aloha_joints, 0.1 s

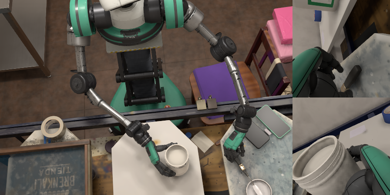R joints 55 10 -62 65 -150 18 -84, 647 137 81, 18 91 -38, 98 -20 -1, 96, tips 15 -19 119, 21 112 121, 4 112 122, -12 113 118, -28 110 98. L joints 39 44 -20 66 78 -50 -95, 651 411 30, 61 26 -75, -39 92 0, 25, tips 15 -18 124, 15 -74 125, 6 -43 74, -10 -40 66, -21 -39 59. Torso joints 328. Camera 1086 117 1657, -43 -5 -90, 8 99 -9
[0.686, 0.774, -0.351, 1.145, 1.363, -0.877, -1.659, 0.26, 0.015, -0.018, 0.124, 0.015, -0.074, 0.125, 0.006, -0.043, 0.074, -0.010, -0.040, 0.066, -0.021, -0.039, 0.059, 0.962, 0.172, -1.088, 1.133, -2.624, 0.323, -1.457, 1.00, 0.015, -0.019, 0.119, 0.021, 0.112, 0.121, 0.004, 0.112, 0.122, -0.012, 0.113, 0.118, -0.028, 0.110, 0.098, 0.328]

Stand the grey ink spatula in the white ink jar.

[0.686, 0.775, -0.350, 1.145, 1.363, -0.875, -1.661, 0.21, 0.015, -0.024, 0.124, 0.016, -0.068, 0.125, 0.006, -0.043, 0.073, -0.010, -0.040, 0.065, -0.021, -0.039, 0.059, 0.961, 0.172, -1.086, 1.134, -2.626, 0.324, -1.457, 1.00, 0.015, -0.018, 0.120, 0.021, 0.110, 0.122, 0.004, 0.112, 0.122, -0.012, 0.112, 0.119, -0.028, 0.110, 0.098, 0.328]
